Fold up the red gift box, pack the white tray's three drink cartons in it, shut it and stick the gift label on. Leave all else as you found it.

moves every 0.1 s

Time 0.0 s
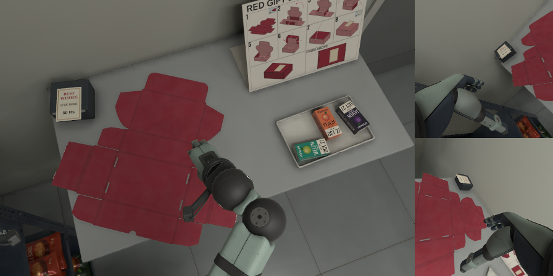C569 R501685301500600500457500591081t513490603i518589604m503590605r489590602e499652220 L391687275499600500543500410080t513510603i518411604m503411605r489410602e401658190

R500499499 L500500498
B500497500
L500499499 B501489500
B502479501
B503468501
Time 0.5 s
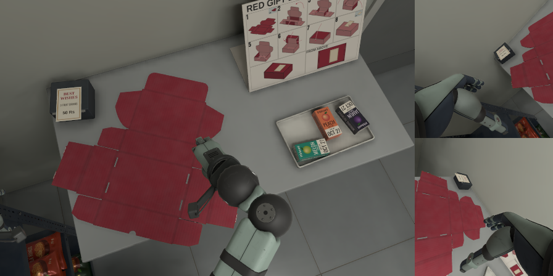C569 R503684303500600500457500590081t513490603i518589604m503590605r489590602e503652222 L394687277500600500543500410080t513510603i518411604m503411605r489410602e405658192

B504459501
B505451501
B505444501
B505440501
B505438501
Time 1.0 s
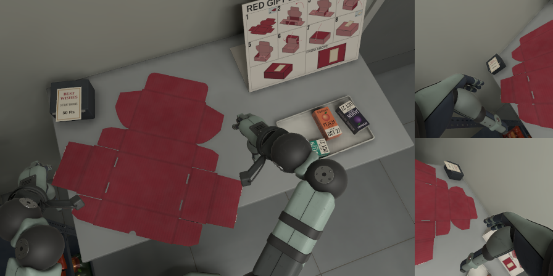C569 R527685317500600499457500590081t513490603i518589604m503590605r489590602e526652236 L418687291499600500543500410080t513510603i518411604m503411605r489410602e428658205

B506438501
B506439501
B505441501
B505447501
B504454501
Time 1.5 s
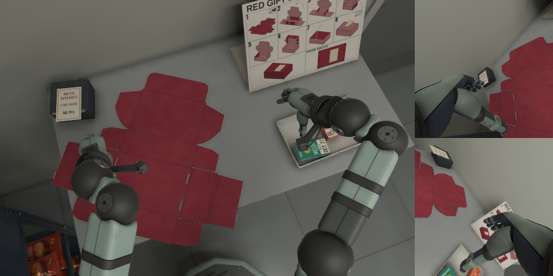C569 R555685334499600499457500590081t513490603i518589604m503590605r489590602e553652253 L446687307499600500544500410080t513510603i518411604m503411605r489410602e456658221

B503462501
B502472501
B502481501
hold
hold
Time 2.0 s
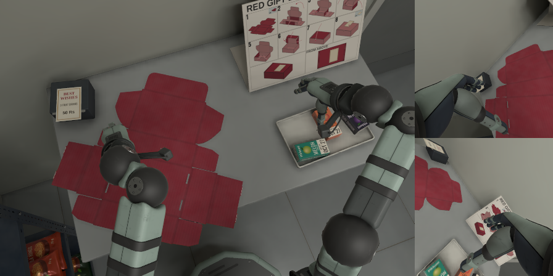C569 R566685341500600499456500590081t513490603i518589604m503590605r489590602e564652259 L457687314499600500544500410080t513510603i518411604m503411605r489410602e467658228

hold
hold
hold
hold
R501500499
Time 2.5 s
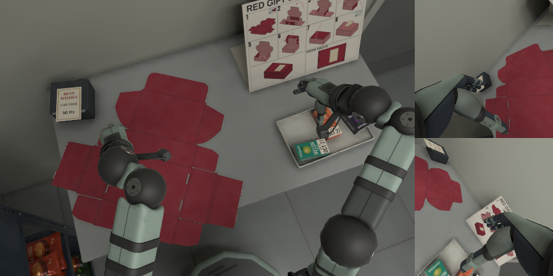C569 R566685341500600499456500590081t513490603i518589604m503590605r489590602e564652260 L457687314499600500544500410080t513510603i518411604m503411605r489410602e467658228

hold
hold
R499499498
hold
R500497499 L500497499
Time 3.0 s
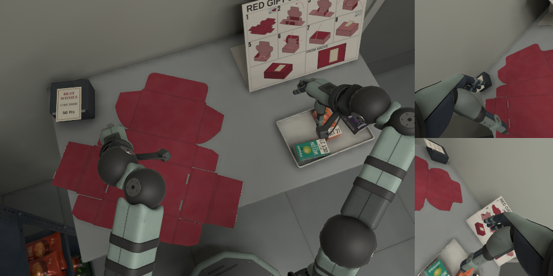C569 R566685341500600499456500590081t513490603i518589604m503590605r489590602e564652260 L456687313499600500544500410080t513510603i518411604m503411605r489410602e467658228

R500492499e500493502 L500493499e500494502
R500487499e499487502 L500487498e499487501
R500482498e499481501 L500482498e499482501
R500478498e501480501 L500478498e502480502
R500473498e504478502 L500473499e505479503
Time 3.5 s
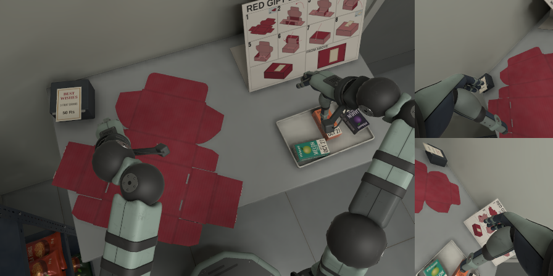C569 R566676341500600499456500590081t513490603i518589604m503590605r489590602e565645260 L456678313499600500544500410080t513510603i518411604m503411605r489410602e468651228

R500474499e503479502 L500474499e504480503
R500477499e501479502 L500477499e501480502
R500479499e500480502 L500480498e500480502
R500479498e500480501 L499479498e500481502
R500478498e501480501 L500478498e501480502
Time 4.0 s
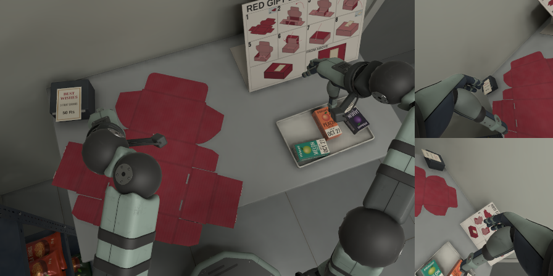C569 R566665341500600499456500590081t513490603i518589604m503590605r489590602e566634260 L456667313499600500544500410080t513510603i518411604m503411605r489410602e469640229

R500479498e500480501 L500479499e500480502
R500479499e500480502 L500479499e500480502
R500479499e499479502 L500480499e499480501
R500479498e500479502 L500479498e499480501
R500478498e500479501 L499478498e500480502
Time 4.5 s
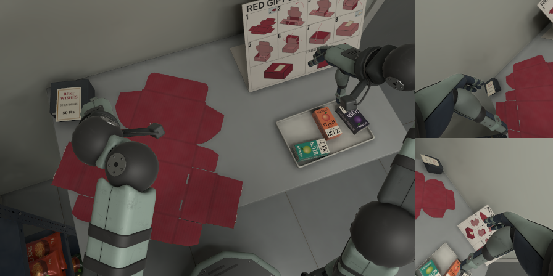C569 R566652341500600499456500590081t513490603i518589604m503590605r489590602e566622260 L456654314499600500544500410080t513510603i518411604m503411605r489410602e469628229

R500478498e500479501 L500478498e500480502
R500477498e501479502 L500478498e501479502
R500478499e500480502 L500479498e500480501
R500479499e500480502 L500479499e500480501
R499479499e499480502 L500479499e500480502
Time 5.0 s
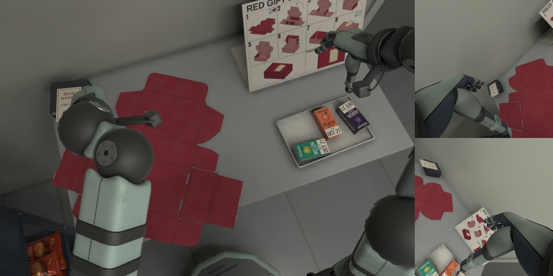C569 R566641341500600499456500590081t513490603i518589604m503590605r489590602e566611260 L456643314499600500544500410080t513510603i518411604m503411605r489410602e469617229

R499479498e499479501 L500479498e500480502
R500480498e499480501 L500480498e499480501
R500483498e497480501 L500483498e496480500
R500488498e495484502 L499488498e495484500
R499493498e497492502 L499494498e497492501
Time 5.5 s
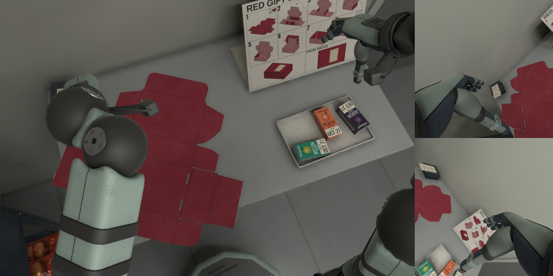C569 R566632341500600499456500590081t513490603i518589604m503590605r489590602e564600260 L456634313499600500544500410080t513510603i518411604m503411605r489410602e467606228

hold
R500500499
hold
hold
R500498498
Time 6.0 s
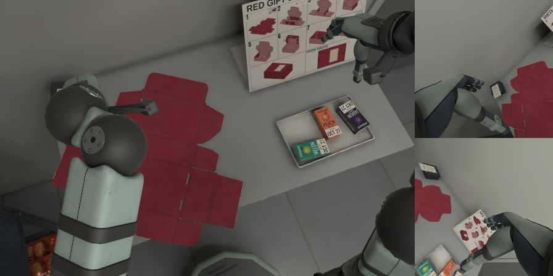C569 R566632341500600499456500590081t513490603i518589604m503590605r489590602e564600260 L456635314499600500544500410080t513510603i518411604m503411605r489410602e467606228

Lm500501500
Li498500500m500516499r500509501
Li497500500m500537488r500536496
Li496500500m501547468r502554473
Li497500500m502536463r502544457
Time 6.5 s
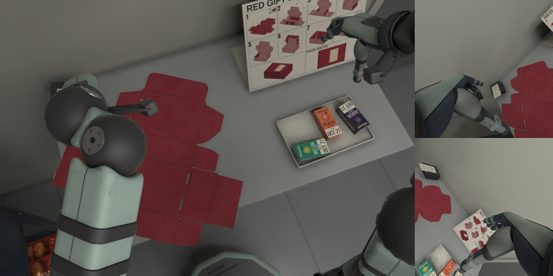C569 R566632341500600499456500590081t513490603i518589604m503590605r489590602e564600260 L456634314499600500544500410065t513510603i514411604m504455585r490457588e467606228

Lm501516473r502521462
Li499500500m501504488
Lm500501494
Lm500500496r500500496
Rm500499500 Lm500500497r500499496
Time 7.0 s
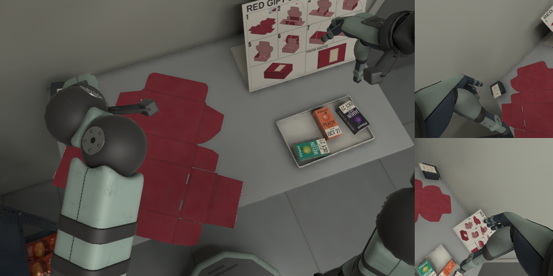C569 R566632341500600499456500590081t513490603i518589604m503590605r489590602e564600260 L456634314499600500544500410061t513511603i513411604m505464564r491467558e467606228

Ri498500500m500484499r500491501
Ri496500500m500463488r500464495
Ri496500500m501453468r502446473
Ri497500500m502464463r502457456
Rm501484473r502480460
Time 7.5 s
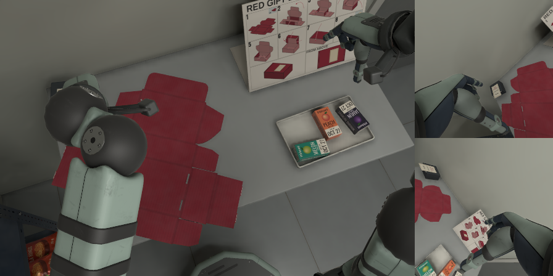C569 R566632341500600499456500590063t513490603i514589604m504541578r491537578e564600260 L456634314499600500544500410061t513511603i513411604m505463562r491466555e467606228

Rm501496488
Rm500499494
Rm500500496r500500498
R500500499m500500497r500500499
R498503501
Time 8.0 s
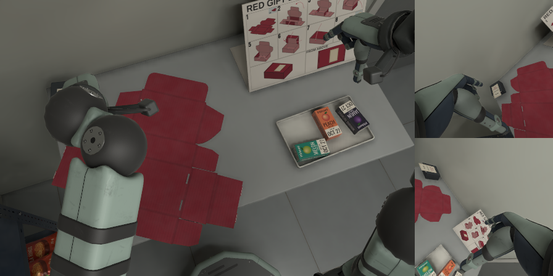C569 R566632341500600499456500590061t513489603i513589604m505537563r491534556e564600260 L456634313499600500544500410061t513511603i513411604m505463562r491466555e467606228

R496508504499499500500
R493514508498497500500e503502509
R491520513497496500500e504503511
R489527515497496501500e502504514
R486534517496496501500e501506517
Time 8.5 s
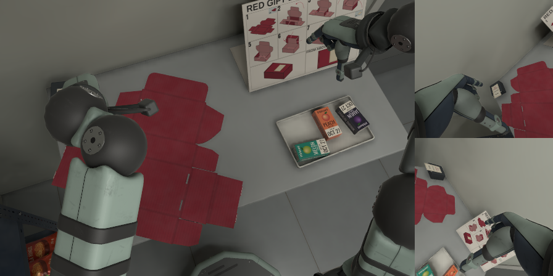C569 R561643347499600495451504587061t513489603i513589604m505537562r491534556e565601264 L456634314499600500544500410061t513511603i513411604m505463562r491466555e467606228

R483540517495495500500e502507520
R480547516494494500500e502509522
R478552514494493500500e502510523
R476558510493493500500e503512525
R473563506493492500500e503514526
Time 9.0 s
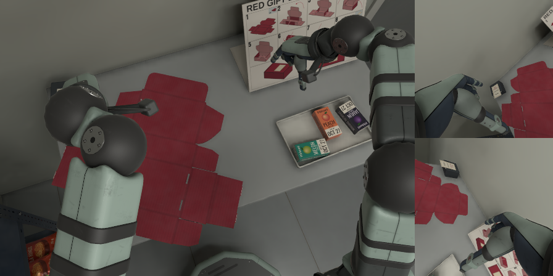C569 R549672355501598482441515580061t513489603i513589604m505537562r491534556e566606276 L456634314499600500544500410061t513511603i513411604m505463562r491466555e467606228

R471565502493491500500e504517527
R470564497494491501500e506518528
R469563492495491502500e508520527
R469560487496491502500e510521527
R469557482496491501500e511523527
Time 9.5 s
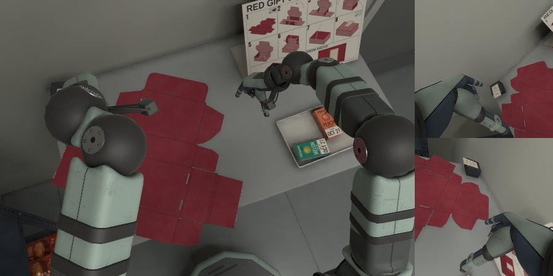C569 R533706351503596472429522567061t513489603i513589604m505537562r491534556e569615290 L456634314499600500544500410061t513511603i513411604m505463562r491466555e467606228

R469553477497490501500e511524526
R471548473498489501500e512526524
R473541470498489500500e513527522
R476533468499489499500e513526520
R480526468500488499500e513526518
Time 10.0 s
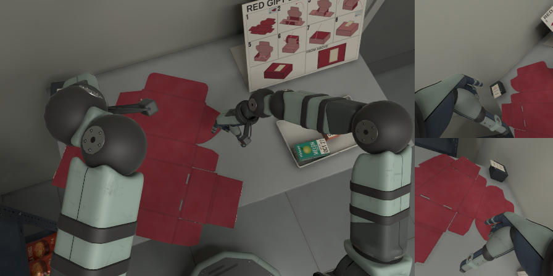C569 R519729336509595469417524550061t513489603i513589604m505537562r491534556e575628302 L456634314499600500544500410061t513511603i513411604m505463562r491466555e467606228

R484519470501488499500e514526516 L500500498
R487513472501488499500e514526514
R491507476502488499500e514524512
R496503479503488499500e515523510
R500499483504488499500e515523508
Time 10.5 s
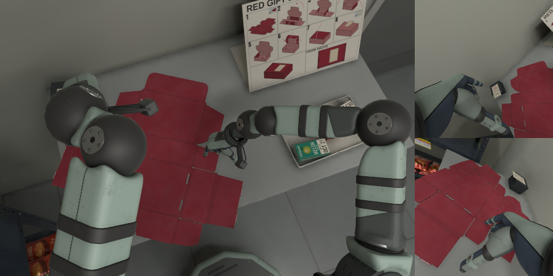C569 R515734323517595476408525531061t513489603i513589604m505537562r491534556e584641309 L456635314499600500544500410061t513511603i513411604m505463562r491466555e467605228

R503496487505489498500e514520506
R505494490505490498500e512517504
R507493493505491498500e512516503
R509493495505491498500e511515502
R509493498505492498500e510513502
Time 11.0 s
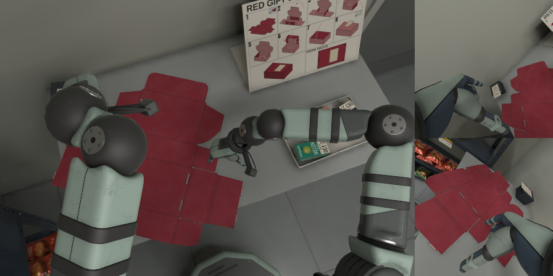C569 R519732320524596489405526517061t513489603i513589604m505537562r491534556e592650311 L456635314499600500544500410061t513511603i513411604m505463562r491466555e467606228

R509493499504494498500e508510501
R509494500504495498500e507510501
R508495500503496498500e506509501
R506496500503497499500e504505500
R504497499502498499500e502503500
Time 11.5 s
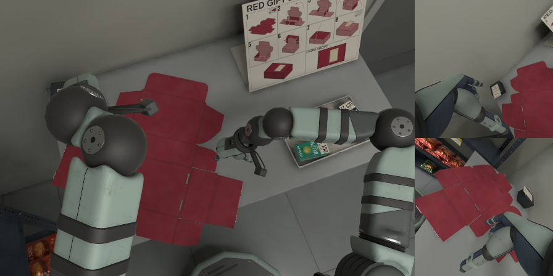C569 R524729321527596496404527511061t513489603i513589604m505537562r491534556e596655312 L456635314499600500544500410061t513511603i513411604m505463562r491466555e467605228

R502497499
hold
hold
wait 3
R500499497
hold
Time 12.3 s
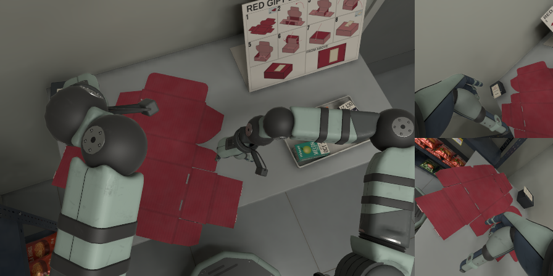C569 R524729321527596497404528511061t513489603i513589604m505537562r491534556e596655311 L456635314499600500544500410061t513511603i513411604m505463562r491466555e467606228

hold
hold
R499503499t500503501i500498501 L487522494498506500500t500497501i500502501
R499507499t500506501i500495501 L475545491497512500500t500494501i500506501
R498509498t500508500i500491499 L468555489497514500500t500492500i500509499
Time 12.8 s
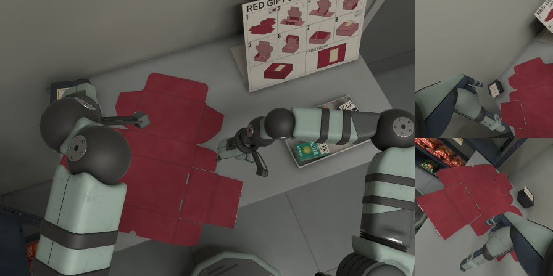C569 R525730321527596497404527511059t513491604i513588604m505537562r491534556e596655312 L454641312499600498539498408059t513509604i513412604m505463562r491466555e457607224

R498508498t500510495i500490494 L468555488496514500500t500490495i500510494
R500508499t500511490i500490490 L471554488496514500500t500489490i500510490
R501508499t500510487i500492487 L474554489496514500500t500489487i500509488
R501509499t500510490i500492491 L474554490496514500500t500490490i500505493
R501509499t500507499i500494499m500500499r500500499 L472554490496514501500t500493499i500506499m500500499
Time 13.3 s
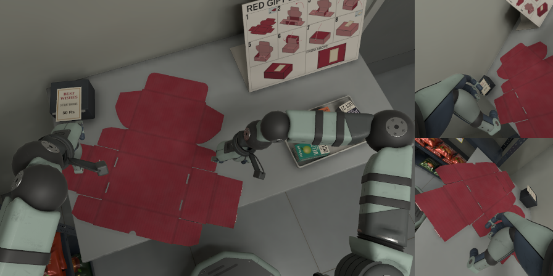C569 R524735321527596497405528511032t513509592i513569592m505537562r491534556e596658312 L436673306498599490511490401031t513491592i513430593m505463562r491466555e435619218

R500509499t500499500i500500499m501500500 L471555489496514501500t500502500i500500499m501500500
R499508499t500500499i500499499m500500501 L471554489496514500500t500500499i500502499m500500501e476529501
R500508499t500504498i500497498m500500499 L472554489497514500500t500497498i500503499m500500499
R501508499t501516495i502486495m500500497r500500498 L472554489497514500500t501486497i502513497m500500498r500500498
R501508499t500500499i500500499m500499500r500500501 L472554489496514501500t500500499i500501499m499500500r501500500
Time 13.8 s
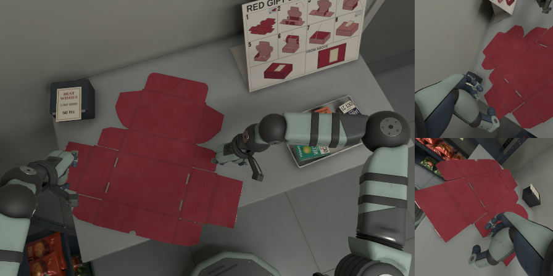C569 R524740321528596497405528511022t513516591i514563591m505537561r491534555e595660313 L421703300494599484484483403023t513485591i514437592m505463561r491466555e423633218

R501508499t500496500i500504501m500500501r500500501 L472554490496514501500t500503500m500500501r500500501
R501509500i499507502 L472554490496514500500
R500509500 L473553490496514500500t500502500
R500508499t500499500 L473554489496514501500
R500508499 L474552489497514501500
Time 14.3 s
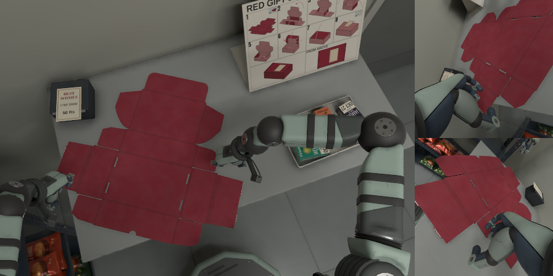C569 R524745321528596497405528511027t513512591i513566591m505537562r491534555e594662313 L405733295489597478460475412026t513488591i513434591m505463562r491466556e420648226

R501507499 L478544491497512500500
R501505499500499500500 L484532493498508500500
L492517496499504501500
hold
hold
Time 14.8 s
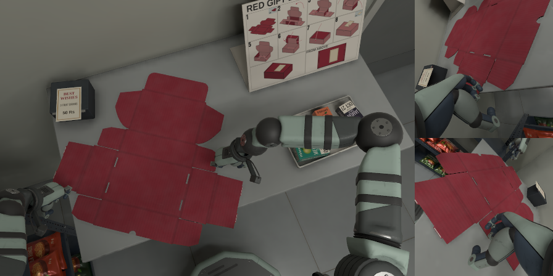C569 R523747321528596497405528510027t513512591i513566591m505537562r491534555e594663313 L397748292485596477449472419026t513487591i513434591m505463562r491466556e420658231

hold
R501500499 L501499499
hold
hold
L502499498
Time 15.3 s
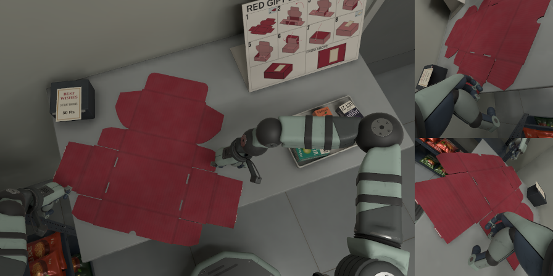C569 R524748321528596497405528510027t513512591i513566591m505537562r491534555e594664313 L397748292485596477449472419026t513487591i513434591m505463562r491466556e420658231

R501499499 L502498498
hold
hold
hold
R502512500 L503511501
R502524501e498518502 L505521502
